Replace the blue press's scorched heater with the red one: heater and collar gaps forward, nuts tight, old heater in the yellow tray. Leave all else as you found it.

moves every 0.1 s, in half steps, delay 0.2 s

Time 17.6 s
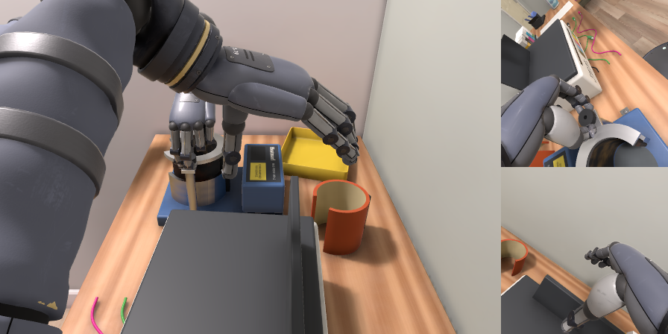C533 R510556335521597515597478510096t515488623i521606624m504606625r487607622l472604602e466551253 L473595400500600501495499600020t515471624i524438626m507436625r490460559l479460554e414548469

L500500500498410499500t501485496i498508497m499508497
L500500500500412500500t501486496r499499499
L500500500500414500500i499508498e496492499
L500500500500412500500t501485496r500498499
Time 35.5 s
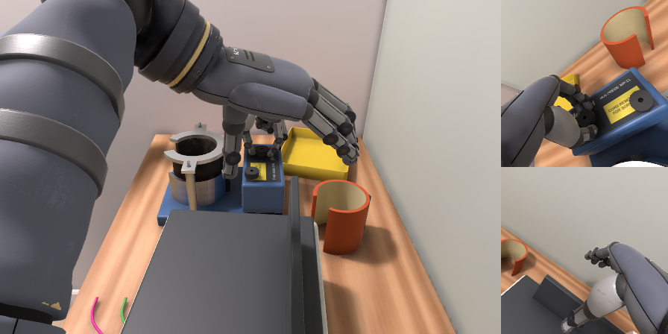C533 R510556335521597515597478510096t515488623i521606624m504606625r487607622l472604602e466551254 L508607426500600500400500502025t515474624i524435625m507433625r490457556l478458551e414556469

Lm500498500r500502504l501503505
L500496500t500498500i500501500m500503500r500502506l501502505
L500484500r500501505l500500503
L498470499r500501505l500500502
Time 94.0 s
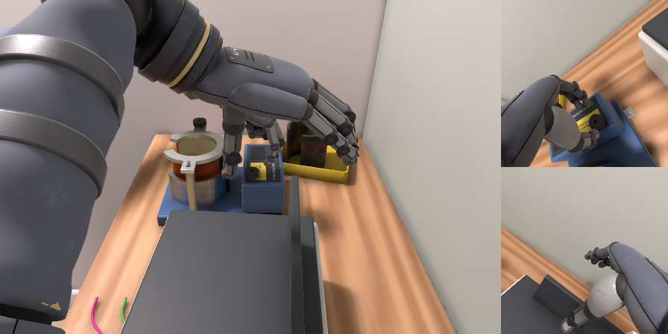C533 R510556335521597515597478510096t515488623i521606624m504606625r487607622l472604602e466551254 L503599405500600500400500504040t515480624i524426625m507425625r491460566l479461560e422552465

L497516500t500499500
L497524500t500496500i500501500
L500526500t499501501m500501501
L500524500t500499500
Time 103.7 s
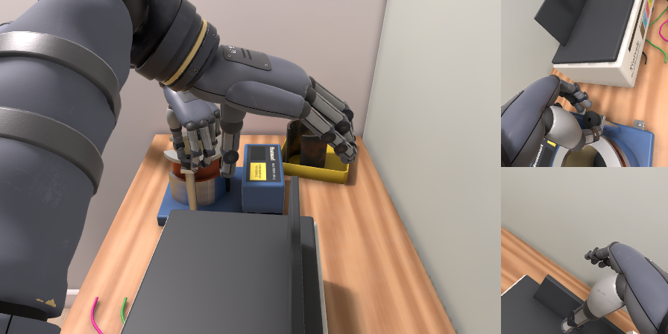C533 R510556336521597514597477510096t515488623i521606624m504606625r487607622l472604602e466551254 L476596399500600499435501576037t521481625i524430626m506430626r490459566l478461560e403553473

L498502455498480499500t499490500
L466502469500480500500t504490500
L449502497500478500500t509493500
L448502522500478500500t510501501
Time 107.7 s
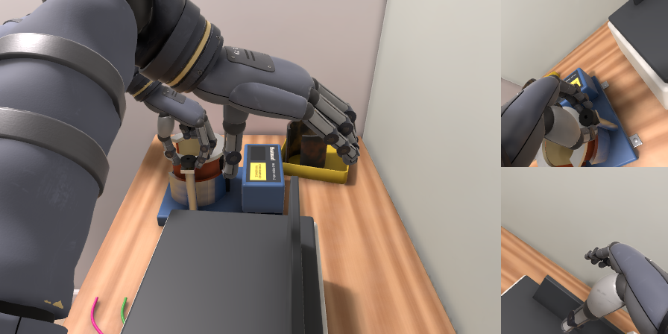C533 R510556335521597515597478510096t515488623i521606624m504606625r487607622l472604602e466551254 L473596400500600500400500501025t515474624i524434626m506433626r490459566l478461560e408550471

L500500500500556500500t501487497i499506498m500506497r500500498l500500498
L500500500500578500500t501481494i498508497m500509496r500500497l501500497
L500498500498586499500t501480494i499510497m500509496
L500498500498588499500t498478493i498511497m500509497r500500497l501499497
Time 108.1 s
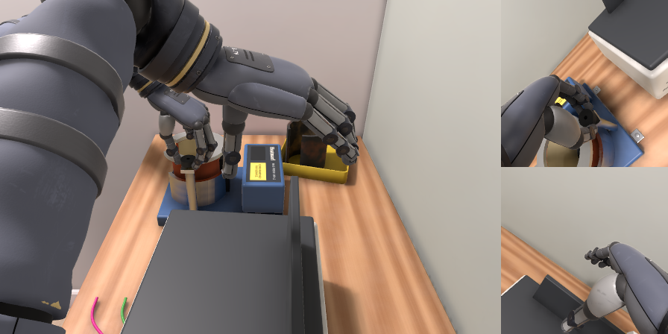C533 R510556335521597515597478510096t515488623i521606624m504606625r487607622l472604602e466551254 L473596400500600501405500532021t517472624i524436625m506436625r490459565l478461559e404551473

L500498500500590500500t495477492i498513496m500509497r500500497
R500500497 L500498497500592500500t490478492l500500498e530494491
L498498496500594500500t487479492i499515495r500500497l500500498
L497498497500596500500t484479492m501505497l500500498
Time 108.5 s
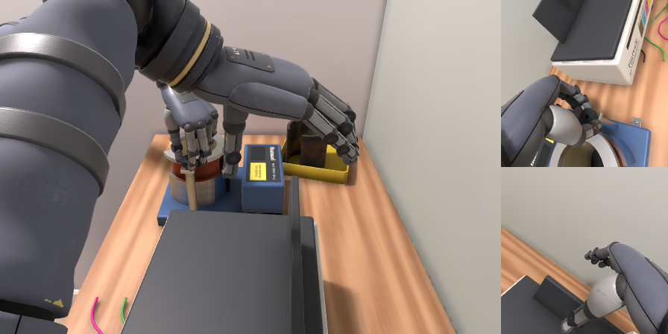C533 R510556335521597515597478510096t515488623i521606624m504606625r487607622l472604602e466551254 L473596400500600500442500582018t526469624i523435626m505439624r490459561l479460555e401553473

L495498496500586500500t482480492i499514495m501503498r499499497l500499498
L493498496500564500500t483483494i499514496m501501499l500499498
L493498496500540500500t483484494m501500500r500499498
L490498497500520500500i499514496m501499500r500499498l500499499
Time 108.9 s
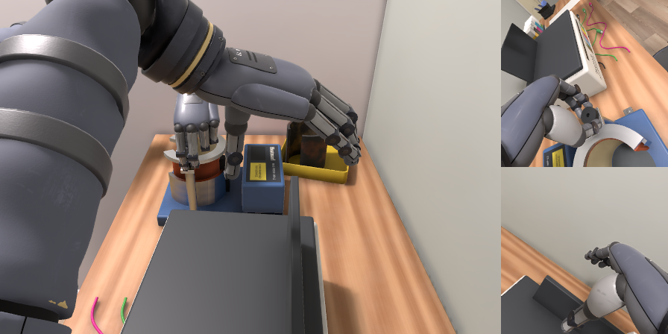C533 R511556335521597514597478510096t515488623i521606624m504606625r487607622l472604602e466551254 L474596400500600500504500600017t525469623i524434626m505442623r490459558l479460552e414553469

Lt484485495l500499499
Lt484486495i499513496m502498500r500499499
Li499512496r500499499
Lt493494498i499506498m501499500
L490496497t500499500i499500500m499500500r500501500
Lt500501500i499498500m500498500
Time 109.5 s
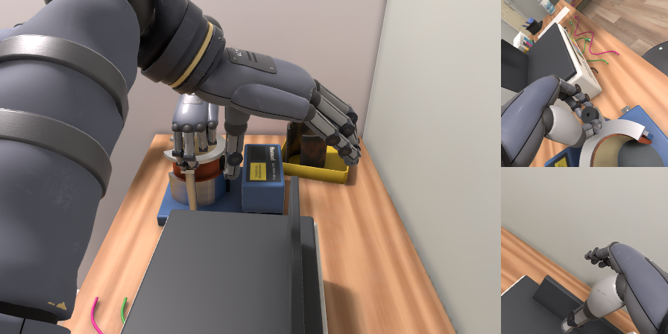C533 R511556335521597515597478510096t515488623i521606624m504606625r487607622l472604602e466551254 L474596400501600499510501599017t526469623i525434626m505442623r490457556l478458551e415553469

L490494497t499503500i500497500m500496500
L491488498t498501500i500499500m501497500
L490476497t498502500i500498500m500495500
L488466495502498501500t495511501i500491500m501484501r500501502l500500502e497484500
L485460493503492500500t492519501i500484500m501475501r500501506l500501503
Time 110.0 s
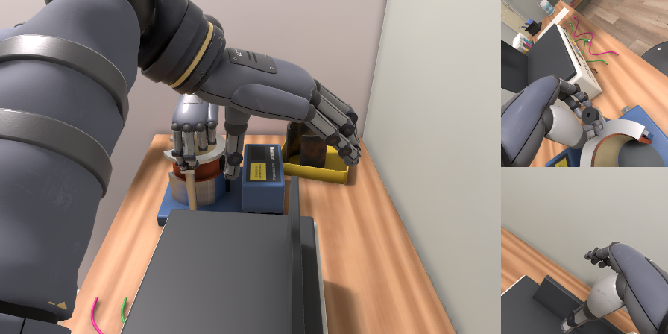C533 R511556335521597514597478510096t515488623i521606624m504606625r487607622l472604602e466551254 L474596400500600499512501599022t526472624i524431626m504439624r490459556l478458551e416553469

L475456487500476500500t492516500m501480501r500501505l501502506
L459446477500454500500t494510500l500501503
L446438468500436500500i500498500r500500502
L437432464500428500500t498501500m501500500r500500502l500500502
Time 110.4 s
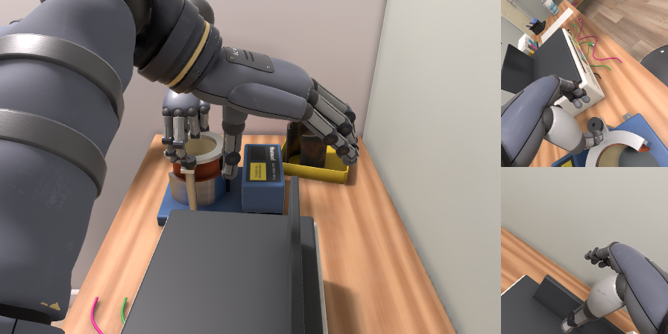C533 R510556335521597515597478510096t515488623i521606624m504606625r487607622l472604602e466551254 L470587398500600500504500600055t519487625i524417626m505417625r490460561l478460554e413550469

L440434463500430500500
L447440467499434502500r500500502
L459454474499448502500t499500500r500500502l500500502
L473470483499464502500r500500502
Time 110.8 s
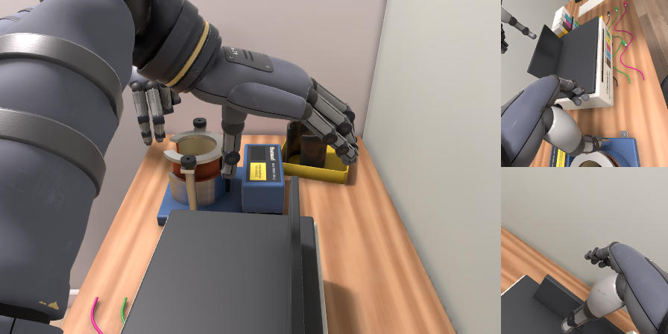C533 R510556335521597515597477510096t515488623i521606624m504606625r487607622l472604602e466551254 L458574391501600501457500590061t516491624i524415626m506415625r490460563l478460557e402547473

L485482490499480502500r500500502e496482499
L493492496l501501501e496488499
hold
hold
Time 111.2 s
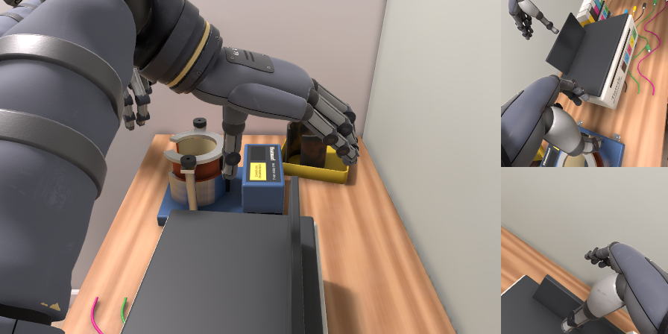C533 R510556335521597515597478510096t515488623i521606624m504606625r487607622l472604602e466551254 L452566387500600500433500574061t515491624i524415626m506415625r490460565l478460559e401543472

L500500500500500500500
L500500500
hold
hold
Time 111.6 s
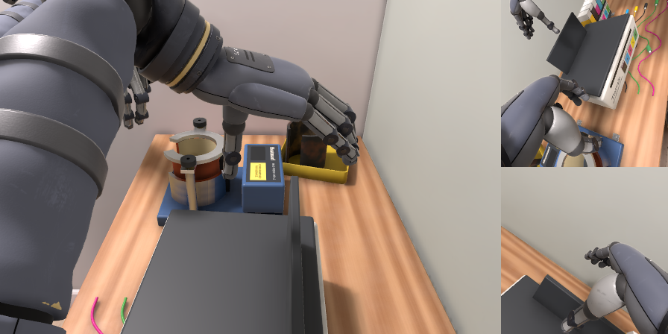C533 R510556335521597515597478510096t515488623i521606624m504606625r487607622l472604602e466551254 L451566387500600500433500574061t515491624i524415626m506415625r490460566l479461560e400543472

hold
hold
hold
hold
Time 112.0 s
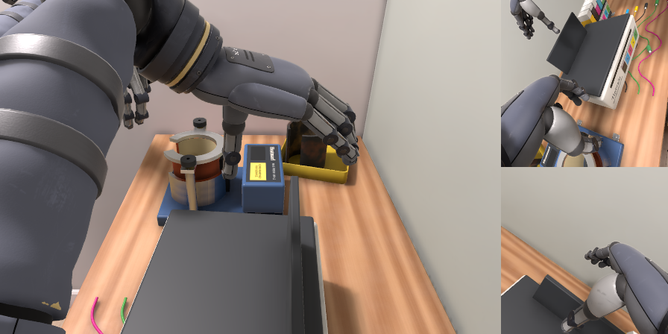C533 R510556335521597515597478510096t515488623i521606624m504606625r487607622l472604602e466551254 L451566387500600500433500574061t515491624i524415626m506415625r490460566l479461560e400543472

done
